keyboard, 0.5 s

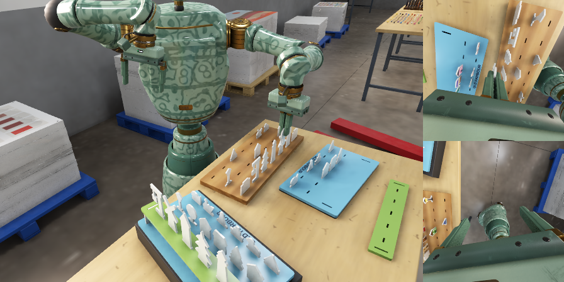R -223 315 878, -16 99 -3, -96 -15 25, 110. L 213 447 792, -1 100 1, -76 -2 64, 3. Base. Camera 627, -2 52 86, 100 3 0

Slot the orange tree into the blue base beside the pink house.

L> d88 f50 s45 e3 x3
